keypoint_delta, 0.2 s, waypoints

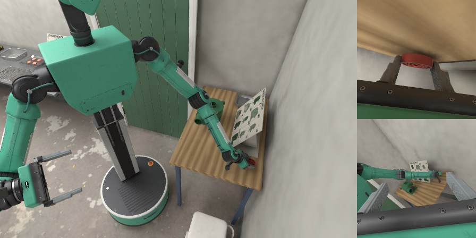R -327 536 312, 87 11 49, 41 40 -82, 110. L 433 1129 705, 76 63 15, -20 1 98, 56. Base. Camera 1151, -1 72 70, 100 2 0

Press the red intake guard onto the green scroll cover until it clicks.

R500500501501500500501499500 L429455518504499488500498507 B500500500
